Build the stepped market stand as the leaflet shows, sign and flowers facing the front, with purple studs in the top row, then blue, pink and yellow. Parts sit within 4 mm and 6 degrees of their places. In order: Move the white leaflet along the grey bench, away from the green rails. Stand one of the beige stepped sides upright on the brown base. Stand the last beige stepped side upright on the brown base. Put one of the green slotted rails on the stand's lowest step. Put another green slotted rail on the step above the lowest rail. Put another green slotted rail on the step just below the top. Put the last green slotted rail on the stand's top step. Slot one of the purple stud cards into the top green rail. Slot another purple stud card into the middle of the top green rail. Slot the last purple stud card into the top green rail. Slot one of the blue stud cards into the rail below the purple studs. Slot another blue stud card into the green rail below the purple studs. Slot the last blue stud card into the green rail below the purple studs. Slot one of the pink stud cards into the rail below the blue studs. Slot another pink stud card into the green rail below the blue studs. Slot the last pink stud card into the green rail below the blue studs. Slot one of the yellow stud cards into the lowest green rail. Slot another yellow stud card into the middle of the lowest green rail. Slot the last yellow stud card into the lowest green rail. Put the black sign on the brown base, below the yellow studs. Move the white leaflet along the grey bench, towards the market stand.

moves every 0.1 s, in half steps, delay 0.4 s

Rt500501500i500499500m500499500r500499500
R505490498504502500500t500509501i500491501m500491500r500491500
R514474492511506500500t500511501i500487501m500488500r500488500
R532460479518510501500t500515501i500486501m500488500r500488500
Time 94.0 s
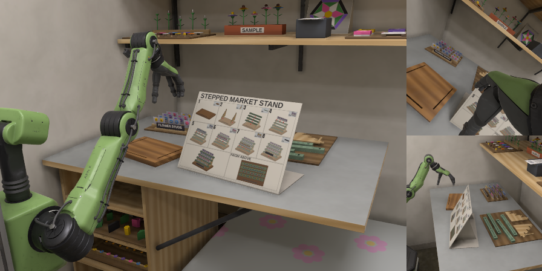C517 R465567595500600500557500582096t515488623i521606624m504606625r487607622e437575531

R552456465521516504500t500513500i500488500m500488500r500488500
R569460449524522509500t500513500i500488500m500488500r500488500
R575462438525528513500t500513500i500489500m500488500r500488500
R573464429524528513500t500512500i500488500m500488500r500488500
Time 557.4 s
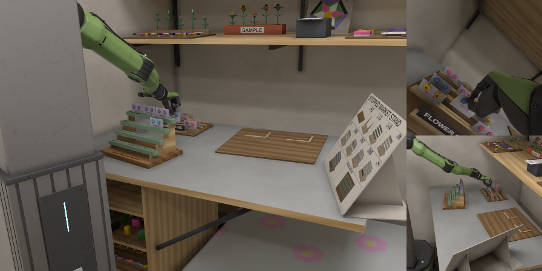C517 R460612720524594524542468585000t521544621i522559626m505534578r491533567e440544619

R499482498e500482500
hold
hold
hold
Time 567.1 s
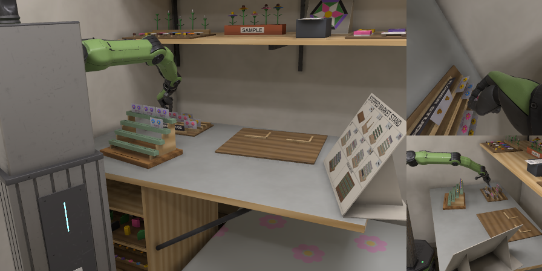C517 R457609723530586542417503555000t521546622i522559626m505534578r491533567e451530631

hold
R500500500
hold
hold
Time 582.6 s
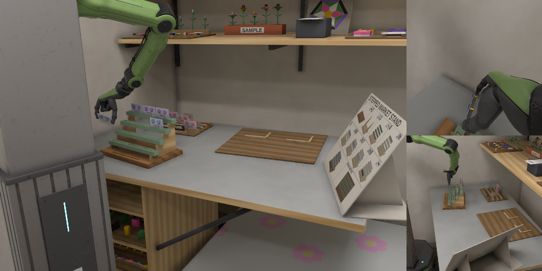C517 R395599647479598495413484547045t515506624i515587625m506545564r490542558e464501612

R520524464497508492500
R523522464497508492500
R525522465497506492500
R527522464497506492500
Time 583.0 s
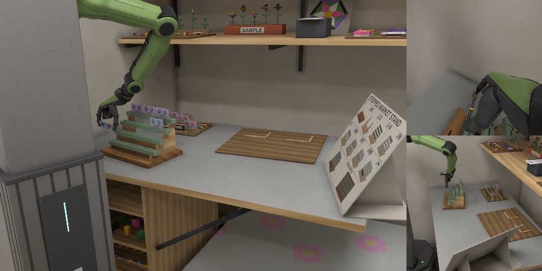C517 R399604638484598494415490552045t515506624i515587625m506545564r490542558e467503606

R528522466497508492500
R528522466497508492500
R526520467497506492500
R524518471498506494500
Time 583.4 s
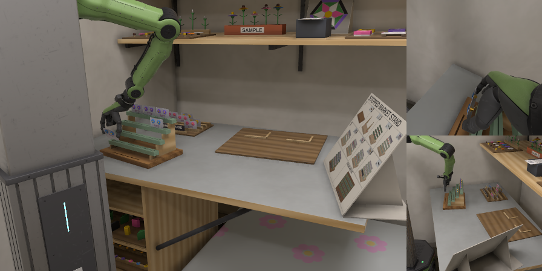C517 R405610631489599492418495557045t515506624i515587625m506545564r490542558e469506599

R521516477500504496500
R519514481499504498500
R514512484
R508510490502502499500
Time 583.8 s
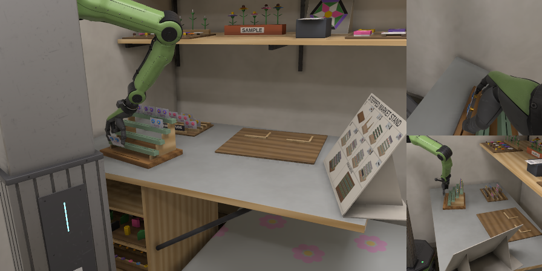C517 R411615623494599491421501561045t515506624i515587625m506545564r490542558e471508592

R503508493
R501504497
hold
R500500500
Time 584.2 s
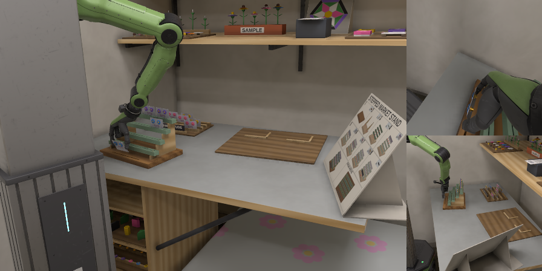C517 R415618619496599491423503564045t515506624i515587625m506545564r490542558e472510587

hold
R500500500
R505500504501498502500
R509502506502496503500
R506502506
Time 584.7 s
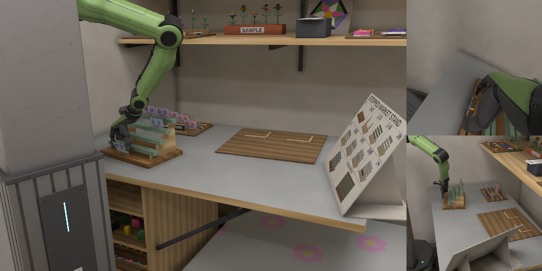C517 R416619618496600492423503564045t515506624i515587625m506545564r490542558e472511585

R501500502
hold
hold
hold
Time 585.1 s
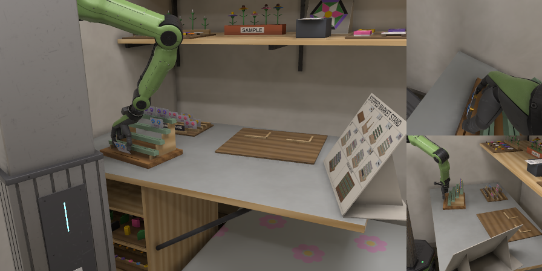C517 R417619619495600492422501563045t515506624i515587625m506545564r490542558e472511585

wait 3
R500502500
R500514500e501512502
R500524500e500522504
R500524500e500522504
Re499510503
hold
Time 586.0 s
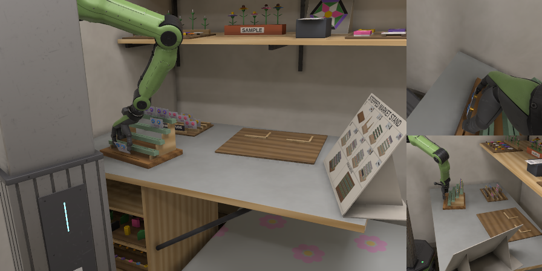C517 R417620619495600492422501563045t515506624i515587625m506545564r490542558e472511585

hold
R501500502
R503502505
R505502508
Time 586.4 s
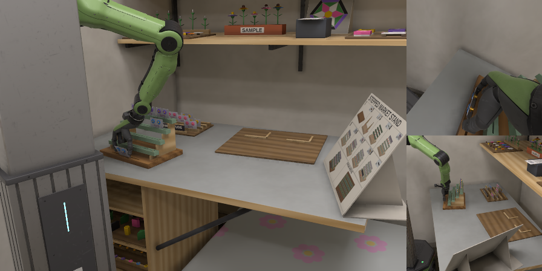C517 R417624619495600492422501563045t515506624i515587625m506545564r490542558e472515585

R506500510
R505500508
R506500506
R505502504
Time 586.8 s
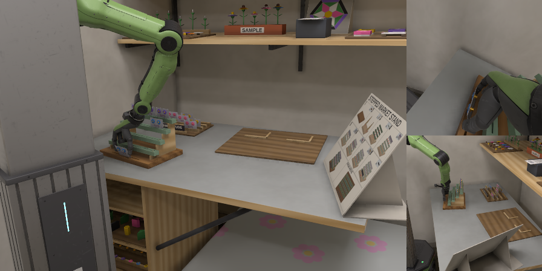C517 R417624619495600492422501563045t515506624i515587625m506545564r490542558e472515585

R502502503
hold
hold
hold
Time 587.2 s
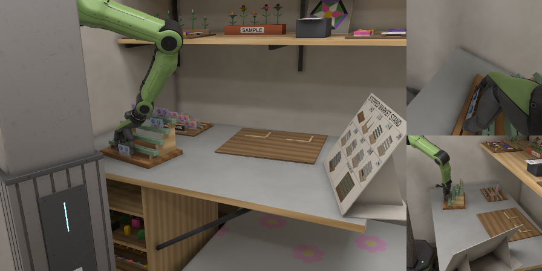C517 R419624621495600492422501563045t515506624i515587625m506545564r490542558e472515587

R500504500e500504504
R500510500e500508504
R500510500e499510503
hold
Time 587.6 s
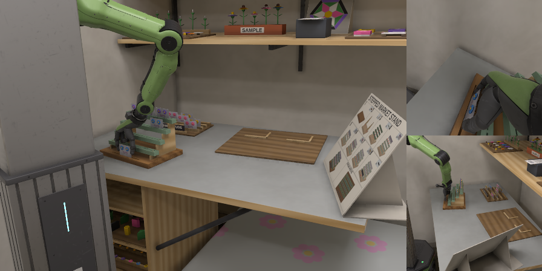C517 R419624622495600493422501563045t516506624i515587625m506545564r490542558e472515586

hold
hold
hold
R502502499
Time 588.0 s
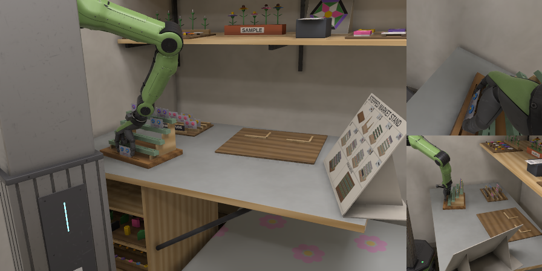C517 R419626622495600492422501563045t516506624i515587625m506545564r490542558e472516587

R501502497
R498500497
hold
hold
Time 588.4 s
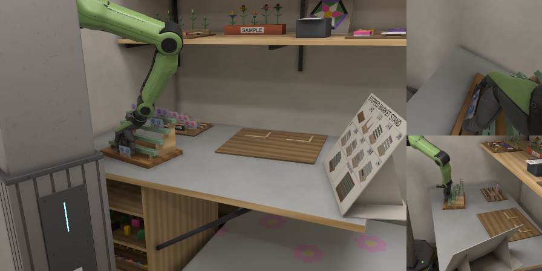C517 R419626622495600492422501563045t516506624i515587625m506545564r490542558e472516587

hold
Rt500504500i500496500
Rt500501500i500500501
Rt500498500i500502500
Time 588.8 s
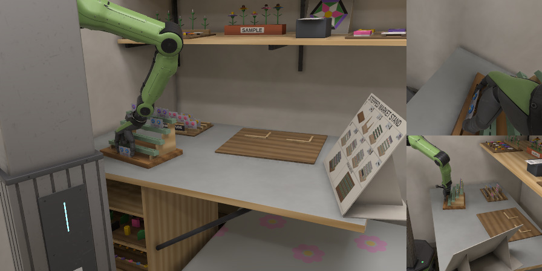C517 R419626621495600492422501563045t516506624i515587625m506545564r490542558e472517586

Rt500497500i500502500
Rt500496500i500503500
Rt500493500i500507500m500499502r500499502
Ri500507500m500499505r500499505
Rm500500506r500499506
Rm500500506r500499505
